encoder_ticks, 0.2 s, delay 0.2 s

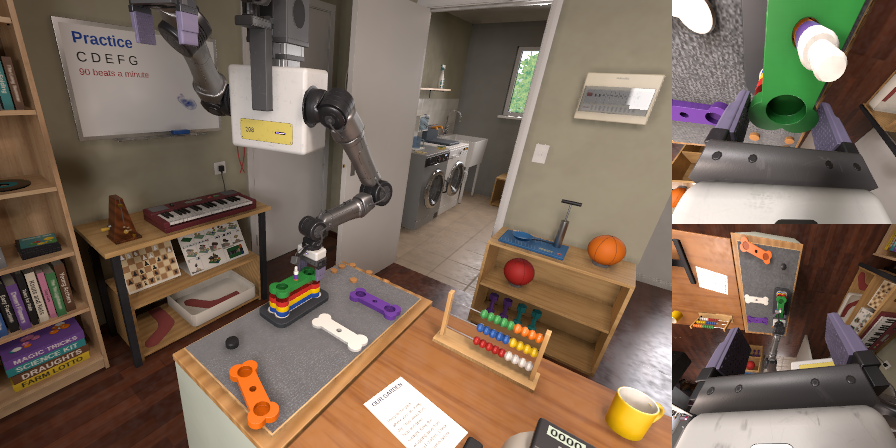R joints 124 -20 -109 20 -51 110 -138, 569 100 817, 0 0 -100, 0 -100 0, 94. L joints -35 20 -18 121 4 -82 8, 147 217 119, 0 0 -100, -30 -95 0, 75. Torso joints 718. Base. Camera 1116 670 763, -86 -33 -39, -38 92 6
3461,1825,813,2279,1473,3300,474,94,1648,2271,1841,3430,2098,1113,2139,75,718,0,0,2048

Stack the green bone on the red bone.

3461,1825,813,2277,1473,3300,474,94,1655,2267,1838,3391,2099,1145,2136,64,718,0,0,2048
